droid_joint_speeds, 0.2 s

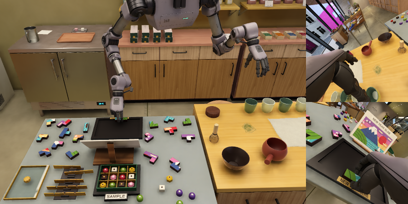R joints -44 22 104 -16 -29 54, 214 -410 29, 0 0 -100, 93 -37 0, 20, tips 15 27 124, 22 62 125, 5 63 125, -12 43 56, -28 40 50. L joints -1 22 137 17 -97 16, 419 321 311, 0 0 -100, -100 0 0, 96, tips 15 12 123, 26 -105 124, 5 -106 125, -16 -106 122, -40 -102 103. Torso joints 607. Base. Camera 1367 -635 953, -77 29 -57, 36 93 -1

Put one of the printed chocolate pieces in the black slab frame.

[0.01, -0.01, -0.01, 0.00, 0.00, -0.01, 0.94, -0.001, -0.034, 0.010, 0.000, 0.015, 0.003, 0.000, 0.008, 0.004, 0.000, 0.000, 0.000, 0.000, 0.000, 0.000, 0.00, 0.00, 0.00, 0.00, 0.00, 0.00, 0.00, 0.000, 0.000, 0.000, 0.000, 0.000, 0.000, 0.000, 0.000, 0.000, 0.000, 0.000, 0.000, 0.000, 0.000, 0.000, 0.000, 0.000, 0.000, 0.00]
